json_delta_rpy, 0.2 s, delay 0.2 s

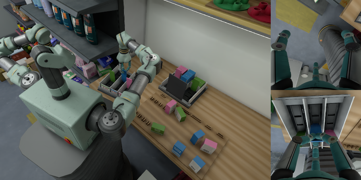R 522 46 133, -9 -1 -100, -55 -83 6, 2, tips 0 -8 146, 6 2 146, -11 5 148. L 273 401 204, 0 0 -100, 68 -74 0, 142, tips 0 82 147, 71 -41 147, -71 -41 147. Base. Camera -200 -450 929, 57 32 -75, 50 -87 1

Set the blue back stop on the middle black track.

{"right": {"position": {"x": -0.1, "y": 0.2, "z": -1.7}, "grip": 0.00, "thumb": {"thumb_x": 0.0, "thumb_y": 3.4, "thumb_z": -1.7}, "index": {"index_x": -3.6, "index_y": -1.9, "index_z": -3.9}, "middle": {"middle_x": 3.9, "middle_y": -2.2, "middle_z": -3.9}}}
